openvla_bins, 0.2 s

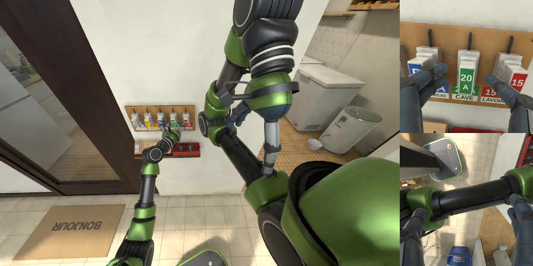R 111 20 303, -2 74 68, -23 -66 71, 126, tips 0 -75 146, 12 74 147, -12 74 147. L -147 -59 734, -8 -66 74, 100 -4 7, 60, tips 0 39 145, 12 -38 146, -12 -38 146. Base. Camera 1530, 0 -74 -67

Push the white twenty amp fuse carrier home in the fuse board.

128 128 128 128 128 128 255 128 128 128 128 128 128 128 128 128 128 138 118 130 131 130 121 128 128 128 128 128 128 128 128 128 128 128 128
